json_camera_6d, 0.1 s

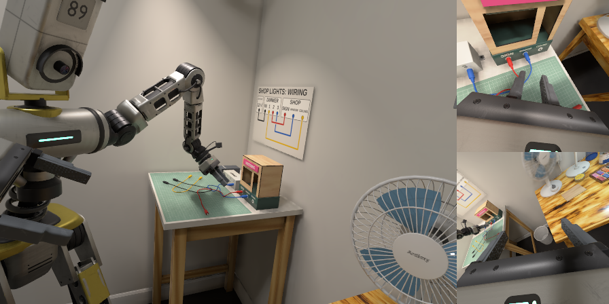R -221 71 362, 77 40 50, 24 53 -81, 110. L -14 125 1073, 67 75 1, -20 20 -96, 31. Base. Camera 1256, 9 -97 -21
{"right": {"position": [-0.221, 0.071, 0.362], "rotation": [0.590, -0.744, -0.314, 0.243, 0.534, -0.809], "gripper": 0.110}, "left": {"position": [-0.014, 0.125, 1.073], "rotation": [0.718, -0.637, -0.280, -0.201, 0.195, -0.960], "gripper": 0.031}, "base": [0.000, 0.000, 0.000]}

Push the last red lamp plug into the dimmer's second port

{"right": {"position": [-0.221, 0.071, 0.362], "rotation": [0.590, -0.744, -0.314, 0.243, 0.534, -0.809], "gripper": 0.110}, "left": {"position": [-0.028, 0.128, 1.058], "rotation": [0.687, -0.617, -0.384, -0.359, 0.171, -0.917], "gripper": 0.031}, "base": [0.000, 0.000, 0.000]}
